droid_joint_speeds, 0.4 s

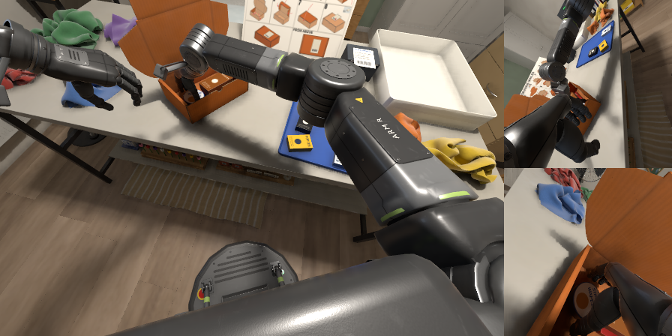R joints 93 4 -88 53 69 -53 26, 682 58 809, 0 0 -100, 87 49 0, 90, tips 15 -6 124, 21 100 126, 4 99 125, -13 99 122, -28 100 105. L joints 90 54 -64 99 99 -72 -40, 537 196 932, 23 4 -97, -18 98 0, 42, tips 15 -18 124, 21 -75 125, 4 -75 125, -12 -75 121, -28 -77 109. Torso joints 183. Base. Camera 145 -15 1246, 45 -14 -88, -22 -97 4

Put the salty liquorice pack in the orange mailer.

[0.32, 0.30, 0.01, 0.54, 0.08, -0.30, 0.31, 0.07, 0.000, 0.000, 0.000, 0.000, 0.000, 0.000, 0.000, 0.000, 0.000, 0.000, 0.000, 0.000, 0.000, 0.000, 0.000, 0.01, 0.00, 0.00, 0.00, 0.00, -0.01, 0.01, 0.56, 0.000, 0.000, 0.000, 0.000, 0.000, 0.000, 0.000, 0.000, 0.000, 0.000, 0.000, 0.000, 0.000, 0.000, 0.000, -0.002, 0.000, 0.000, 0.000]
